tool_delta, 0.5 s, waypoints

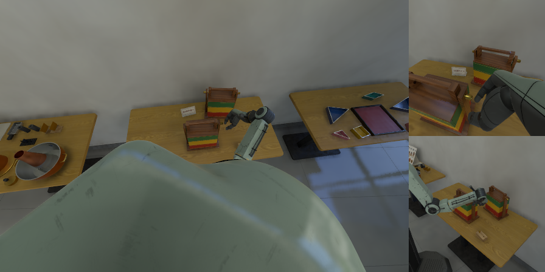R 144 737 463, -51 84 -20, -10 17 98, 14, tips 19 33 148, 20 80 150, 8 51 89, -13 48 80. Head 43 63. Camera 1728, 0 89 46, 100 0 0

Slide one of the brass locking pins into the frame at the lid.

R506498504500500500501t500500500i500500500m500500500r500500500
